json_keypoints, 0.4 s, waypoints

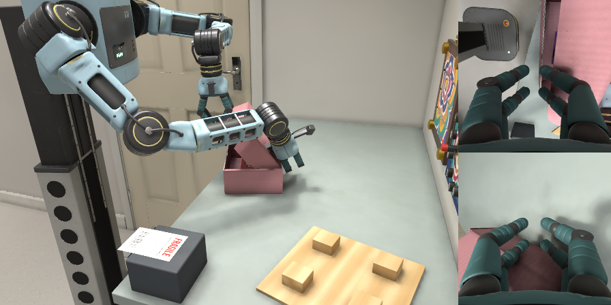R 573 21 59, 27 58 -77, 30 -81 -51, 16, tips 18 -16 131, 19 16 131, -19 16 131, -19 -16 131. L 355 23 181, 4 1 -100, 100 5 4, 13, tips 19 14 130, 19 -15 131, -19 -15 131, -19 14 131. Base. Camera 526 -957 517, -13 91 -40, 99 12 -5
{"right": {"points": [540.0, -49.0, 150.7, 567.6, 35.3, 67.9, 578.3, 6.1, 49.6], "thumb": [18.4, -16.3, 131.1], "index": [18.6, 16.0, 131.0], "middle": [-18.6, 16.3, 130.8], "ring": [-18.6, -16.2, 131.4]}, "left": {"points": [350.4, 22.1, 300.5, 371.2, 23.5, 181.2, 338.6, 21.9, 180.0], "thumb": [18.9, 14.0, 130.5], "index": [18.6, -15.0, 131.3], "middle": [-18.6, -14.9, 131.2], "ring": [-18.6, 13.8, 130.7]}, "base": [0.0, 0.0, 0.000]}

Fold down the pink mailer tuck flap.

{"right": {"points": [539.2, -48.5, 149.9, 567.7, 35.5, 67.1, 578.0, 6.4, 48.9], "thumb": [18.4, -17.0, 131.1], "index": [18.6, 16.6, 131.8], "middle": [-18.6, 16.2, 130.9], "ring": [-18.6, -16.2, 130.4]}, "left": {"points": [357.9, 23.2, 265.8, 390.2, 24.9, 148.9, 354.4, 23.2, 144.5], "thumb": [18.3, 15.6, 131.4], "index": [18.6, -14.7, 131.4], "middle": [-18.6, -16.0, 130.7], "ring": [-18.6, 16.6, 132.4]}, "base": [0.0, -0.5, 0.000]}
